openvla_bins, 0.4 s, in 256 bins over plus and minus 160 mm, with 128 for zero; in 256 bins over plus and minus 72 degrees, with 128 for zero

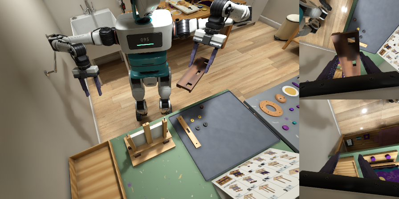R -337 -35 851, 8 83 55, 100 -7 -5, 66. L 250 -165 720, -12 78 61, 80 44 -40, 75. Base. Camera 906, -8 -58 -81

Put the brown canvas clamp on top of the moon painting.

128 128 128 128 128 128 132 128 128 128 128 128 128 130 149 126 104
